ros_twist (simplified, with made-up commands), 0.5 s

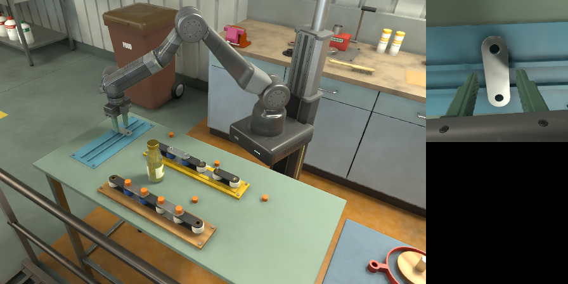R 570 -369 899, 0 0 -100, -93 -36 0, 45. Base. Camera 1015 736 1689, -52 -60 -61, -77 64 3

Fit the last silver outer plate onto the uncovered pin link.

twist: {linear: {x: 0.000, y: 0.001, z: -0.028}, angular: {x: 0.00, y: 0.00, z: 0.00}}
gripper: {position: 0.045}
cmd_vel: {linear: {x: 0.000, y: 0.000}, angular: {z: 0.000}}
